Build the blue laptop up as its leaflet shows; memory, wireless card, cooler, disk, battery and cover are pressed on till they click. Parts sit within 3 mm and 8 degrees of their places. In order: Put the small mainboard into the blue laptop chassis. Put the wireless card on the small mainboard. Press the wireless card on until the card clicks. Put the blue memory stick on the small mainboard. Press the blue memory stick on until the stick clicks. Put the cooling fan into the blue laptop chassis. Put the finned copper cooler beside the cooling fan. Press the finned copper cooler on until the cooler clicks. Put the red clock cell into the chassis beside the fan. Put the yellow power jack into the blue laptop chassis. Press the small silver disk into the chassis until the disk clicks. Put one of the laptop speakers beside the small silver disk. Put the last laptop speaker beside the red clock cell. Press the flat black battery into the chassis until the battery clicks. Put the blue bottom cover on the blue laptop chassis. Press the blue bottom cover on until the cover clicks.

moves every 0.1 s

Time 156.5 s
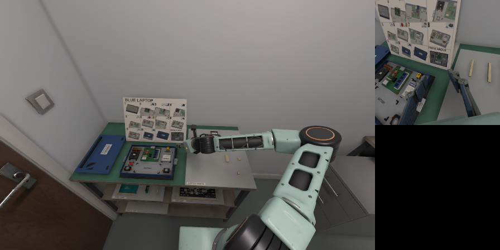C543 R497661388463569563587501550064e601583318 E502543

R552500521501518499500e514503484
R550500520500518499500e512504486
R551500521500518500500e510503487
R552501521500518500500e509504488
R551501521500518499500e506503492
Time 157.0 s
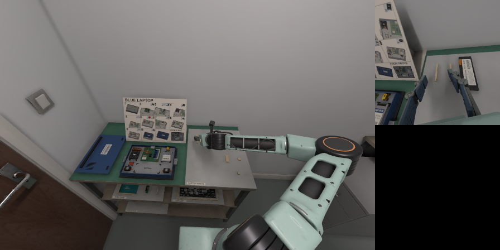C543 R526661399486569571598500519064e608584309 E502543

R550505520500517499500e504506494
R546510518501516500500e504508495
R536517513501513500500
R520520508500507500500e500517501
R508515503500503499500
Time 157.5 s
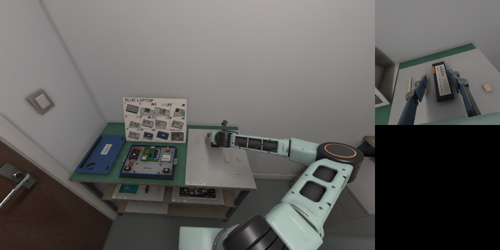C543 R546667407504569573600501494064e610590307 E502543

R502505501
hold
hold
hold
hold
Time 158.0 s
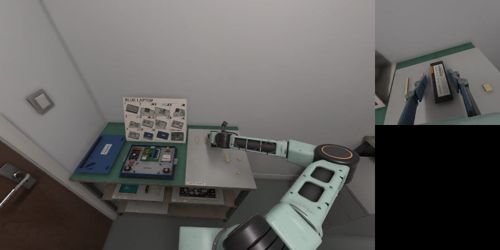C543 R547669408505568573600500493064e610591308 E502543

R501510504
R502519508501500500500
R502518508
R501512505e497514502
R500506502e498509501
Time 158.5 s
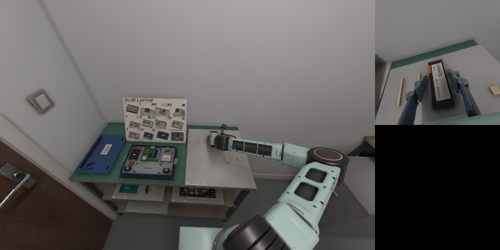C543 R548676411505568573600500493064e609597309 E502543

Re499501501
hold
R500500500500500499479
hold
hold
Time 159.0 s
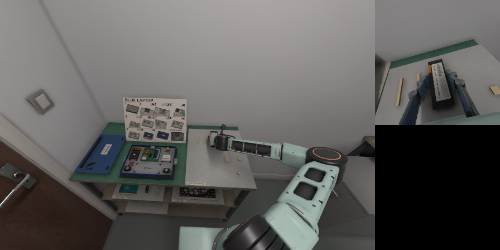C543 R548676411506568573600499493052e608597310 E502543

hold
hold
hold
hold
hold
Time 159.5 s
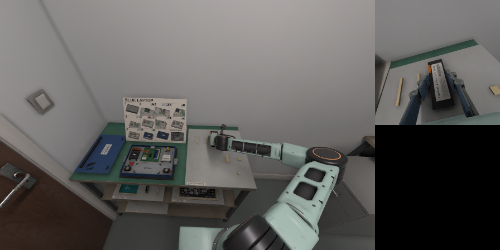C543 R548676411506568573600499493051e608597310 E502543

R500492500
R500483500
R499469498500502501500e501482499
R496458495501504500500
R490457488500509500500e493479508
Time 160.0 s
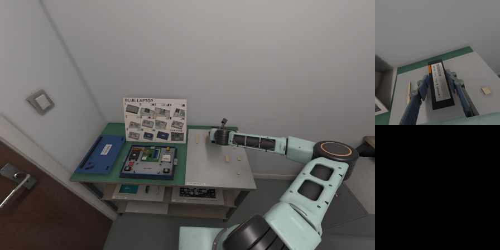C543 R547662409509567573599499488051e609589309 E502543

R485465482500515500500e485486518
R482479478500518500500e480496525
R481490477501519499500e474503531
R481498476500519499500e469510533
R480500475500519500500e464503533
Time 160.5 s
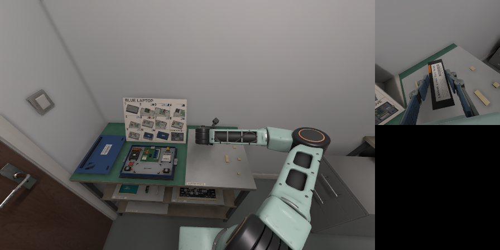C543 R537654397532568566590499457051e598587322 E502543

R481500475500519500500e461488532
R481501476500519500500e455481531
R481500476500519500500e453480528
R481500476499519500500e452484524
R481499475499519500500e453484520
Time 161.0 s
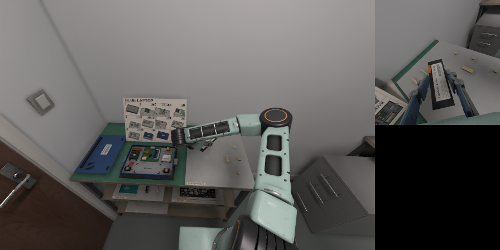C543 R526654383553568551569499428051e574579337 E502543

R481500475500519500500e454484516
R481499476500519500500e455484512
R482499476500519500500e457486509
R481500475500519500500e459484506
R481501475500519500500e460486504
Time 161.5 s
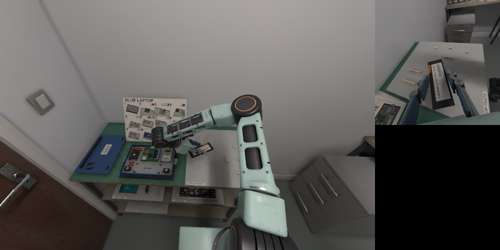C543 R517654371567568531543499410051e550570343 E502543

R481503476500518500500e463489502
R481507477500518501500e464490500
R486514483500514501500e471496500
R491518488500509500500e477500500
R496513494500504500500e488501500
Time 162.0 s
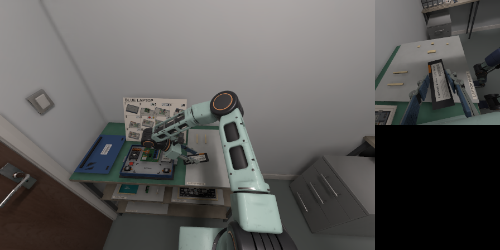C543 R509660360573568511516499401051e533567344 E502543

Re497500500
hold
hold
hold
B499503500
B498507500
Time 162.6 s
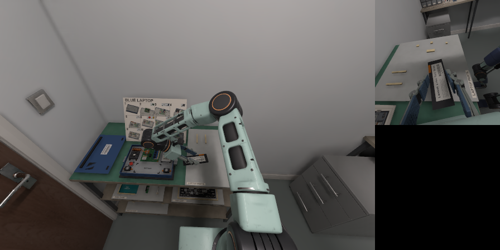C543 R509661360572568510515499401051e532567344 E502543

B498511500
B497516500
B496520500
B494524500
B494528500
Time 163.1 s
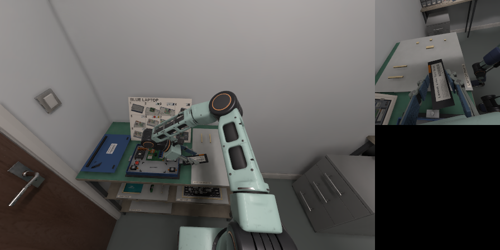C543 R509661360572568510515499401051e532567344 E502543

B493531500
B493533500
B492535500
B492536501
B492537501
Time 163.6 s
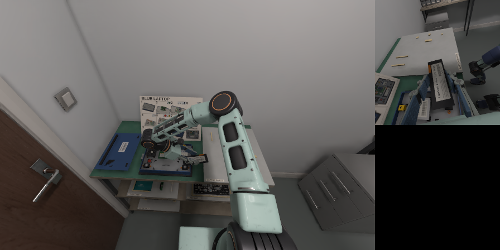C543 R509661360573568510515499401051e532567344 E502543

B492538500
B492537500
B492535500
B492534500
B493531500
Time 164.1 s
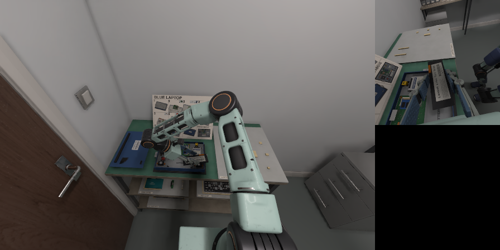C543 R509661360573568510515499401051e531567344 E502543

B493530500
B494527500
B495522500
B496517500
B497514500
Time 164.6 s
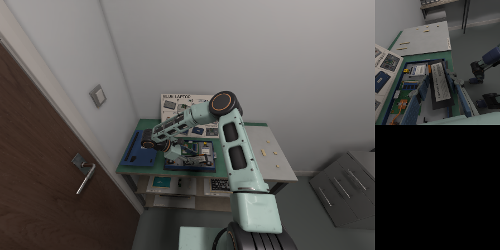C543 R509661360573568511515499401051e532567344 E502543

B498510500
B499505500
hold
hold
hold
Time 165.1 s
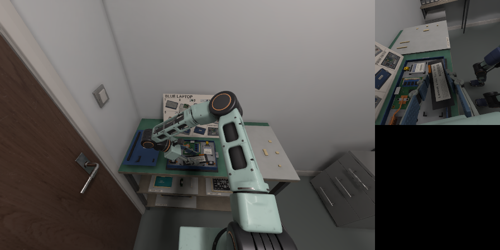C543 R509661360573568510515499401051e532567344 E502543

hold
R497500504500504500500
R494500508500507500500e489501500
R490504512500510500500e481501499
R488509514500512500500e476505499
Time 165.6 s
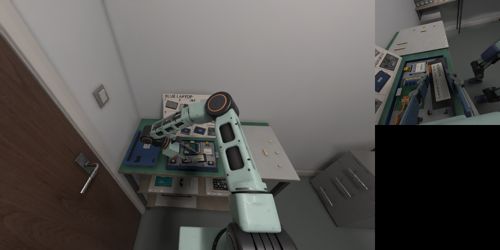C543 R506662363573568503505499400051e528568344 E502543

R491516512500509500500e478507499
R496518507501505501500e483504499
R499512502e491501499
hold
hold
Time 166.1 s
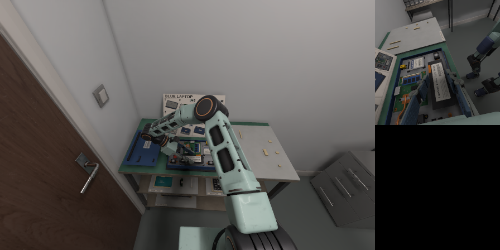C543 R504668366573569496495499400051e520570344 E502543

hold
R502506501
R503512502
R502512501
R500508500
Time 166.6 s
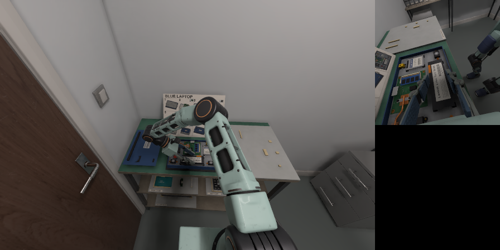C543 R505672367573569496495499400051e520573344 E502543

R500507500
R500506500
R500503500
hold
R500503500
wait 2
R502506500
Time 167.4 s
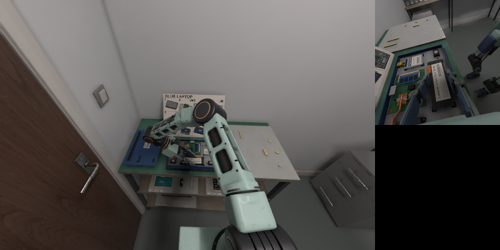C543 R505674367573568496495499400051e520574344 E502543

R503510500
R504513500
R505515499
R506515499
R505514499
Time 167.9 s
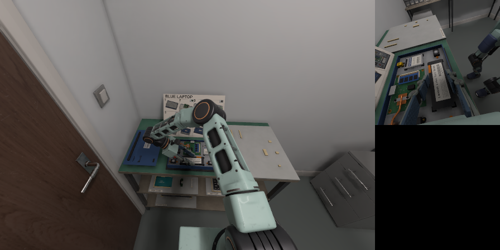C543 R505674368573568496495499400051e519575345 E502543

R503509500
R500503500
R500500500
R500498500
Re505500501
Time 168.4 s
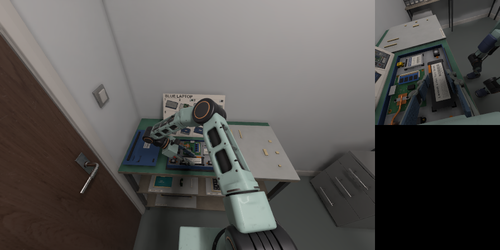C543 R505674367573568496495499400051e519574344 E502543

R500497500
hold
hold
R500499501500500500510
R500500501500500500506
hold
